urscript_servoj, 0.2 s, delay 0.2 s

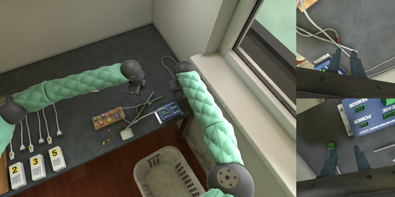R joints 100 29 -119 61 -70 74 174, 1011 -282 817, -1 0 -100, -56 83 1, 38. L joints 85 14 -83 73 -101 85 147, 935 -91 881, 14 -10 -98, 99 -3 15, 22. Torso joints 548. Camera 469 -287 1722, 45 15 -88, 29 -96 -2
servoj([1.7451, 0.4996, -2.0724, 1.0690, -1.2268, 1.2878, 3.0337]) # right
rq_move(167) # right
servoj([1.4911, 0.2458, -1.4411, 1.2817, -1.7584, 1.4867, 2.5617]) # left
rq_move(204) # left
set_torso([0.548])

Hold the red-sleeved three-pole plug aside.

servoj([1.4415, 0.1675, -1.4632, 1.2349, -1.8311, 1.4176, 2.7561]) # left
